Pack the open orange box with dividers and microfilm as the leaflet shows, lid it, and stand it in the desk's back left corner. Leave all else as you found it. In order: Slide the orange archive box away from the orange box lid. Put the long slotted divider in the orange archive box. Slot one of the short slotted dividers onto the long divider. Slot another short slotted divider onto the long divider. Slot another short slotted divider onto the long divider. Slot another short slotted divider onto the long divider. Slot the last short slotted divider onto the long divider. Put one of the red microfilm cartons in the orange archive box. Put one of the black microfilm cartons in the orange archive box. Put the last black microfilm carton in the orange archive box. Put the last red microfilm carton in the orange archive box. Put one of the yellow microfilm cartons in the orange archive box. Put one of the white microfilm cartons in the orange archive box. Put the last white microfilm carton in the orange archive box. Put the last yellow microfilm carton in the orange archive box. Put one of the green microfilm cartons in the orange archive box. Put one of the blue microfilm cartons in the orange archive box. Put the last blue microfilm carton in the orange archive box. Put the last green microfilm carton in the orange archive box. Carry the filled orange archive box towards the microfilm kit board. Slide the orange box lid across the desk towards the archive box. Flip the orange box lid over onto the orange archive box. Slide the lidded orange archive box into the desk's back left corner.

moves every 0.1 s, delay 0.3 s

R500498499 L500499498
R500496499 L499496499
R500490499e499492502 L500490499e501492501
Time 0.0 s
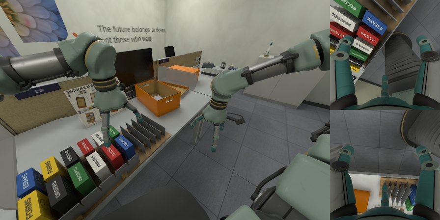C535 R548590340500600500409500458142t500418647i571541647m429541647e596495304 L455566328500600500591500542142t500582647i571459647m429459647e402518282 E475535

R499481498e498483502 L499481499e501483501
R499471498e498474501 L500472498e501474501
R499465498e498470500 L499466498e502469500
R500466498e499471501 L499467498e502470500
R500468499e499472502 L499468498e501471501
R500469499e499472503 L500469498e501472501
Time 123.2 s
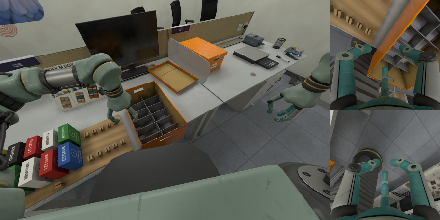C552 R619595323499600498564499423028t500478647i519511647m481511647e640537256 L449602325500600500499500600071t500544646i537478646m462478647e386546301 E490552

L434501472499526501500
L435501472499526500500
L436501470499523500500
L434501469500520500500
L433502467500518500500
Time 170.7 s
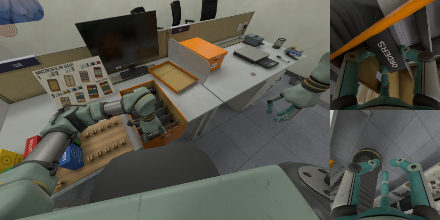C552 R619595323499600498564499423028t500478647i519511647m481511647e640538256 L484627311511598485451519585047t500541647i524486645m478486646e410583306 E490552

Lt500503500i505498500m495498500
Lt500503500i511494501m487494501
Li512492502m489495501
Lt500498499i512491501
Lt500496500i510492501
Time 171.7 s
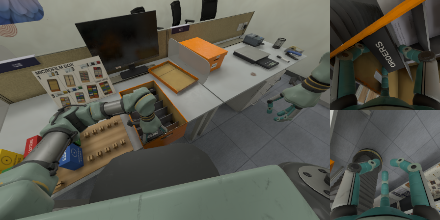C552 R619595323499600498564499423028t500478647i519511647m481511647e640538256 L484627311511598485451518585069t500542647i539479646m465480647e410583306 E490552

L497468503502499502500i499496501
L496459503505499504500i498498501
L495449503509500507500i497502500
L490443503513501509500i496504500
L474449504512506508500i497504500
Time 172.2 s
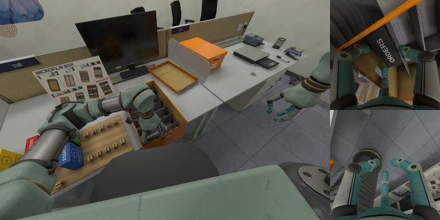C552 R619595323499600498564499423028t500478647i519511647m481511647e640538256 L483622312510598486451517585070t500541647i540475647m465479647e410580308 E490552

L457462505509512505500i498503500
L440478505505517503500e447473480
L430489505502520501500
L425495504501521501500
L424498503500520500500
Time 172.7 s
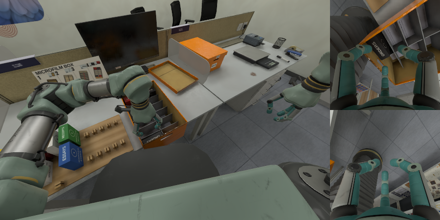C552 R619595323499600498564499423028t500478647i519511647m481511647e639538257 L474604315501600499456501590067t500541647i536479647m464480647e407562312 E490552

L424499500500519500500
L424500498500518500500
L425500495500518501500
L426501493500518501500
L427501492500521501500
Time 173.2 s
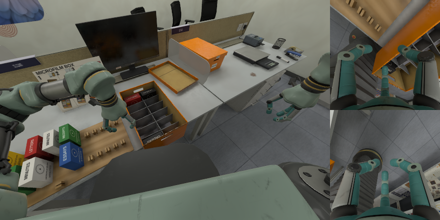C552 R619596324499600498564499424028t500478647i519511647m481511647e640538256 L447603317501600500481500598067t500541647i536479647m464480647e383556298 E490552

L428502491500523500500
L427502490500525500500
L426502488500525500500
L425502488500525500500
L425502487500525500500
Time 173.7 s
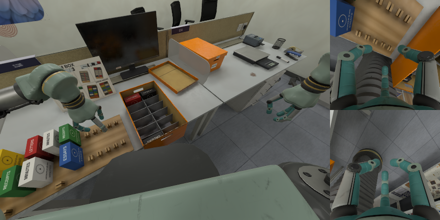C552 R619596324499600498564499423028t500478647i519511647m481511647e640538257 L419604315500600500507500600067t500541647i536479647m464480647e364551276 E490552

L425503486500524500500
L425503486501523501500
L425503485500523501500
L425503485500523501500
L425503485500523500500
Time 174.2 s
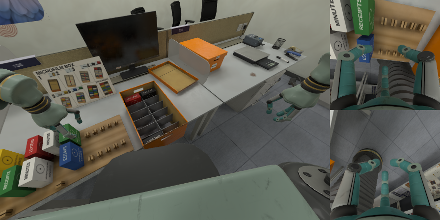C552 R619596324499600498564499423028t500478647i519511647m481511647e640538257 L391605311501600500539500592067t500541647i536479647m464480647e354548253 E490552

L425503485500522500500
L425502485501522500500
L426503485501522501500
L430506485500523501500
L436511487500523501500
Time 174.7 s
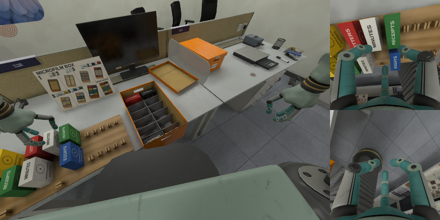C552 R619596324499600498564499423028t500478647i519511647m481511647e640538257 L363607306501600500564499577067t500541647i536479647m464480647e351547237 E490552

L452517490500520501500
L468520493500515501500
L484517496500510501500
hold
hold
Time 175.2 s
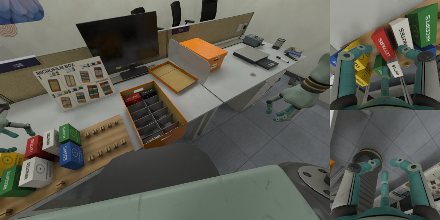C552 R619596324499600498564499423028t500478647i519511647m481511647e640538257 L338611301501600500583499556067t500541647i536479647m464480647e351548232 E490552

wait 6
L501498499
hold
hold
hold
L502506499t500502500i502499500m498499500
L503514498
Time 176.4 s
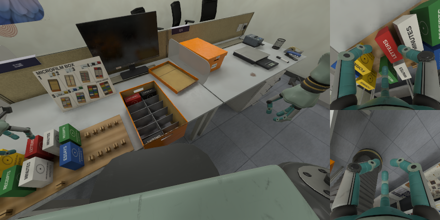C552 R619596324499600498564499423028t500478647i519511647m481511647e640538257 L336614301500600500586500551067t500541647i536479647m464480647e351549232 E490552

L503521497500499500500
L502523498
L501522498
L501521499
L500520499
L501519499
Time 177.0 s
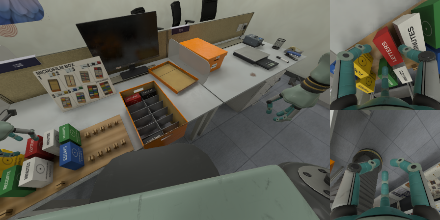C552 R619596324499600498564499423028t500478647i519511647m481511647e640538257 L336620300500600500586500551070t500543647i537478647m463479647e351550232 E490552

hold
L500507499
hold
hold
L501499499t500501500
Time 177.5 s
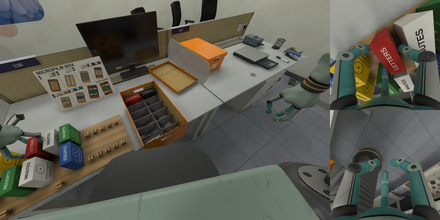C552 R619596324499600498564499423028t500478647i519511647m481511647e640538257 L336627300500600500586500551070t500543647i537478647m463479647e351552234 E490552

L501499499
Lt500496500i496502500m504502500
Lt500495500i495503500
Lt500495500m504502500
Lt500495500i495503500m504503500
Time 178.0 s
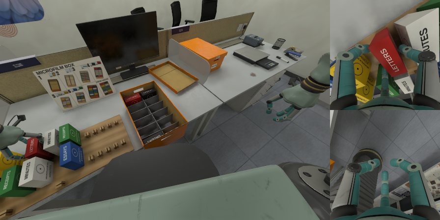C552 R619596324499600498564499423028t500478647i519511647m481511647e640538257 L336628300500600500586500551070t500543647i537478647m463479647e351552234 E490552

Lt500500499i495503500m504503500
Li499501500m504503500
Lm505503500
hold
Lt500500501m505503499
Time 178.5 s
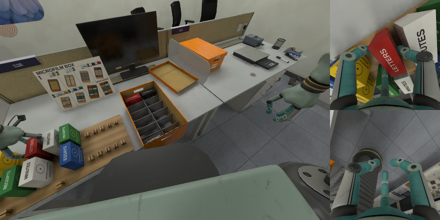C552 R619596324499600498564499423028t500478647i519511647m481511647e640538257 L337628300500600500586500551060t500539647i532481647m467481647e351552234 E490552

Lm505504499
hold
Lm504503500
Lm504503500
Lm504503500
Lt500500499m505504499
Lm505505499
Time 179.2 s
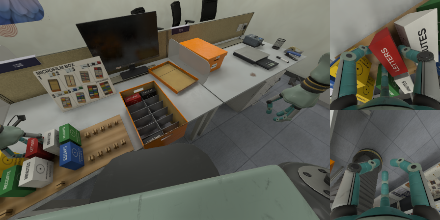C552 R619596324499600498564499423028t500478647i519511647m481511647e640538257 L336628300500600500586500551057t500541647i532482647m474484647e351552234 E490552

Lt500495499i495503499m504504498
Lt500489498i489506497m509507496
Lt500484496i483510494m514509493
Lt500484496m515511493
L500497499t500483496i491508496m513513493
L500489499t500484496i496507498m509514494
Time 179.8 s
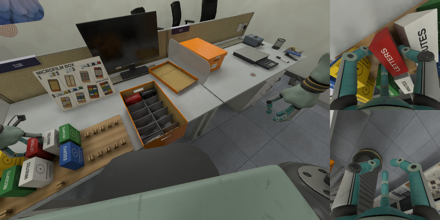C552 R619596324499600498564499423028t500478647i519511647m481511647e640538257 L336628300500600500586500551049t500540647i526484646m478485646e351552234 E490552

L500479499i497508498m507514495
L500465499m507515495
L500454499
L501442499i497508498m506516495
L502433499
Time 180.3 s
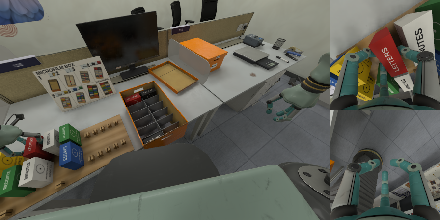C552 R619596324499600498564499423028t500478647i519511647m481511647e640538257 L337625300500600500586500551043t500539646i521486644m483485645e352551233 E490552

L507427500500499500500
L515429501500497500500i499508499m505517495
L534443504500492500500
L552461508500486500500
L567477510500482500500i500508499
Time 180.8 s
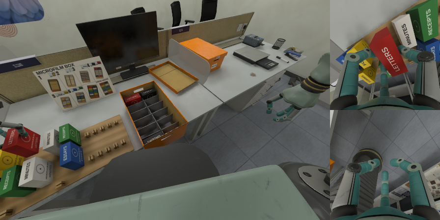C552 R619595324499600498564499423028t500478647i519511647m481511647e640538257 L337603300500600500586500552042t500540647i521486644m482486645e351547231 E490552

L574486511500480499500e502495517
L576491511500480499500e502494522
L576492511500480499500i501508499m505516495
L577493510500480499500
L577493510500479499500
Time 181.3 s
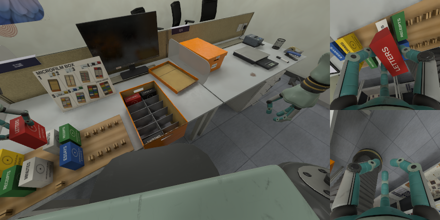C552 R619596324499600498564499423028t500478647i519511647m481511647e640538257 L358590304499600501574500567043t500541647i521487645m482487645e351545234 E490552

L577494510500479499500i501509498m504515495
L577494510500480499500
L577494510500480499500
L577494510500480499500
L577494510500480499500
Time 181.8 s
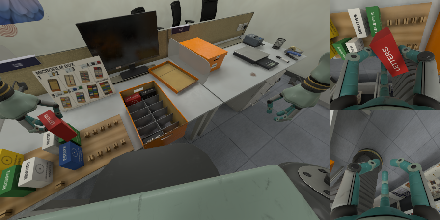C552 R619595324499600498564499423028t500478647i519511647m481511647e640538257 L387588308500600500554500584043t500541647i522488645m482487645e353542246 E490552

L577495510500480499500
L577495510500480499500
L577496509500480500500
L577496509500480500500
L577496508500480500500
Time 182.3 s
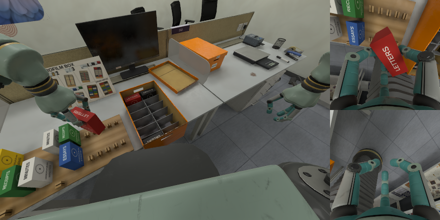C552 R619595324499600498564499423028t500478647i519511647m481511647e640538257 L417586312500600500531500595043t500541647i522488645m483487645e360543269 E490552

L577496508501479499500
L576496508501479499500
L576497508501479499500e569510553
L576497508500479499500i502508499
L577497507500479499500
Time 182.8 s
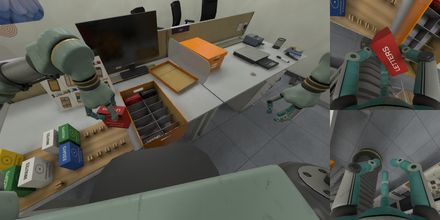C552 R619595324499600498564499423028t500478647i519511647m481511647e640538257 L446585316499600500505500600043t500541647i522488645m483487645e379544295 E490552

L577498507500479499500e573498534
L577498507501480500500e573497529
L576498507501480500500e573494523
L573498506501481500500e572494518
L568498506501482499500e565492512
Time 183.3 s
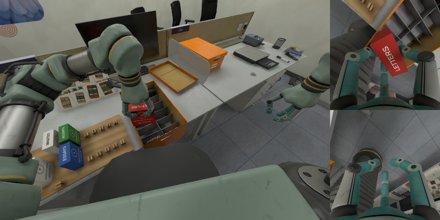C552 R619595323499600498564499423028t500478647i519511647m481511647e640538256 L475585320500600500477500597043t500541647i522488645m483487645e406547313 E490552

L557498505501485499500e557496508
L544499503501488499500e543498504
L527499501
L514499500
hold
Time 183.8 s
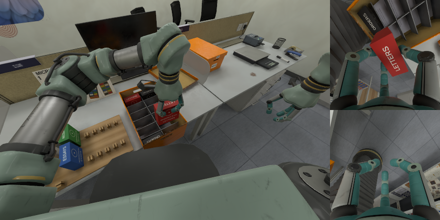C552 R619596323499600498564499424028t500478647i519511647m481511647e639538256 L501585323499600500455499589043t500541647i522488645m483487645e432544320 E490552

hold
hold
hold
hold
hold
hold
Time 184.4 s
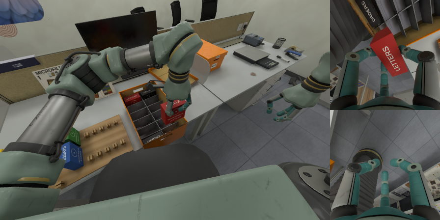C552 R619595323499600498564499423028t500478647i519511647m481511647e639538256 L507584323500600501451499587043t500541647i522488645m483487645e439544320 E490552

L497498498
hold
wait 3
L501509498499498500500
L501521498498497499500
L501538499494498498500
